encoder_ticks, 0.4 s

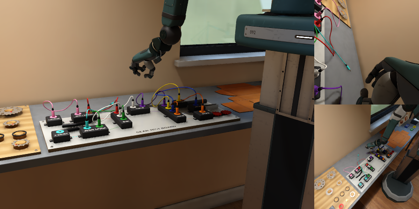R joints 86 57 112 -38 -26, 100 -560 139, -25 -26 -93, 42 -90 14, 7, tips 17 31 106, 18 63 108, 6 43 74. Torso joints 823. Base. Camera 834 453 426, -60 -74 -31, -78 62 2
3024,2692,3324,1620,1751,7,17,31,106,18,63,108,6,43,74,823,0,0,2048

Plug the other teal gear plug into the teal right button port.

2985,2804,3023,1855,1775,7,18,31,106,18,63,108,6,43,74,823,0,0,2048
